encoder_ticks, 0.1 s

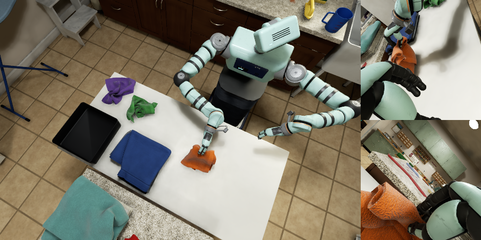R joints 90 40 -70 93 42 -86 108, 689 -45 934, 51 -1 -86, 86 0 51, 7, tips 12 32 104, 17 52 106, 1 52 106. L joints 78 91 -48 120 126 -69 14, 475 219 985, 0 0 -100, -57 82 0, 45, tips 12 -11 104, 18 -68 105, 4 -67 105. Torso joints 160. Base. Camera 972 -49 2014, -34 -16 -93, -45 89 1
3069,2501,1254,3106,2520,1066,3281,7,12,32,104,17,52,106,1,52,106,2935,3083,1498,3419,3478,1264,2206,45,12,-11,104,18,-68,105,4,-67,105,160,0,0,2048

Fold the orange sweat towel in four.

3042,2512,1241,3170,2534,1014,3329,1,18,67,82,16,22,91,4,36,98,2936,3084,1499,3419,3479,1263,2207,45,13,-10,105,18,-68,106,4,-68,105,159,0,0,2048
